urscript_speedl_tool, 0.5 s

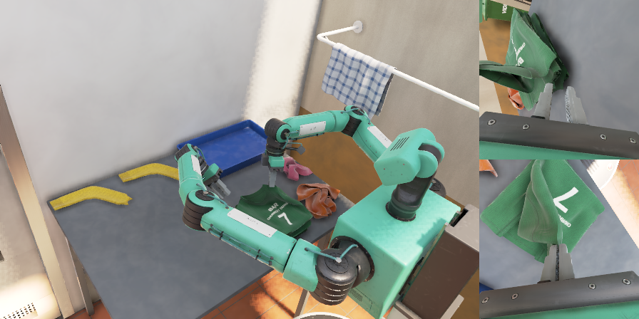R 199 908 1050, 2 98 -20, 9 -20 -97, 2. L 31 1012 1088, 73 65 -24, -61 76 20, 20. Base. Camera 1100, 5 61 79, 100 -9 0

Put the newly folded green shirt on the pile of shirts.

speedl(in_tool([-0.014, 0.012, 0.040, -0.03, -0.01, 0.00]), a=5) # right
rq_move(254) # right
speedl(in_tool([0.000, 0.000, 0.000, 0.00, 0.00, 0.00]), a=5) # left
rq_move(208) # left
set_base([0.000, 0.000, 0.000])
